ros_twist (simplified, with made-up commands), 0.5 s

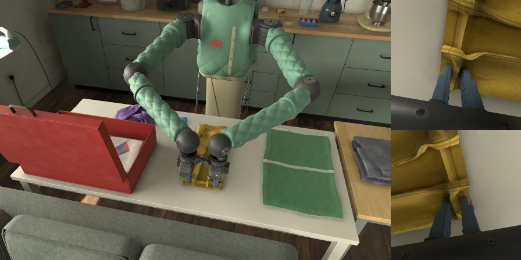R 973 -20 817, 0 0 -100, 100 0 0, 15. L 969 97 817, 1 0 -100, -100 0 -1, 16. Base. Camera 1752 171 1739, -76 -16 -64, -21 98 1

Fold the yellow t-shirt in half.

right_twist: {linear: {x: -0.016, y: 0.000, z: 0.000}, angular: {x: 0.00, y: 0.00, z: 0.00}}
right_gripper: {position: 0.008}
left_twist: {linear: {x: -0.017, y: 0.001, z: -0.001}, angular: {x: 0.00, y: -0.01, z: 0.00}}
left_gripper: {position: 0.004}
cmd_vel: {linear: {x: 0.000, y: 0.000}, angular: {z: 0.000}}
